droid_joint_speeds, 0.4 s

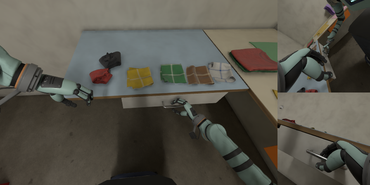R joints 2 39 -10 108 122 -12 -57, 493 -229 38, 50 59 -63, 77 4 64, 21, tips 13 23 104, 18 57 105, 4 56 105. L joints 73 88 -46 131 135 -60 -13, 410 145 265, 1 -14 -99, -9 99 -14, 30, tips 12 -18 104, 18 -60 105, 3 -60 106. Torso joints 128. Base. Head -5 38. Camera 225 -7 567, 57 -7 -82, -8 -100 3

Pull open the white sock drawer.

[0.00, 0.00, 0.00, 0.00, 0.00, 0.00, 0.00, 0.86, 0.002, 0.021, -0.005, 0.000, -0.013, -0.003, 0.000, -0.010, -0.002, 0.00, 0.00, 0.00, 0.00, 0.00, 0.00, 0.00, 0.63, 0.000, 0.000, 0.000, 0.000, 0.000, 0.000, 0.000, 0.000, 0.000, 0.000, 0.000, 0.000, 0.000, 0.00, 0.00]
